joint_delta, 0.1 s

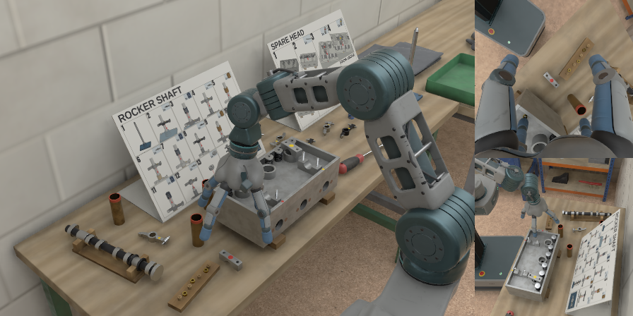R joints 95 -79 29 95 -21 55 13, 459 -202 135, 5 20 -98, 98 -21 0, 160, tips 0 -94 158, 93 0 158, 0 94 157, -93 0 157. Torso joints 595. Base. Camera 34 570 908, 39 -72 -57, -89 -46 -1

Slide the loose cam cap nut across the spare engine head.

R498488501507524498487500t500500500m500500500r500500500 B500500500
